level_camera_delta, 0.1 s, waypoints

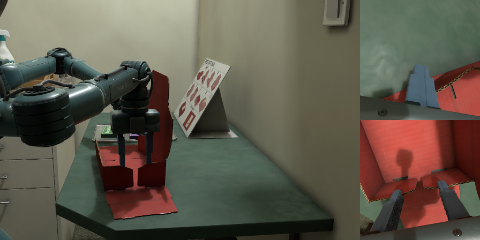R -104 307 879, 0 100 1, 96 0 28, 53. L -102 345 1182, 57 76 -30, -22 -21 -95, 0. Base. Camera 1185, 0 23 97, 100 -1 0

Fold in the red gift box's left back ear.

R499511499499500502502 L454498465498474516500 B500500500
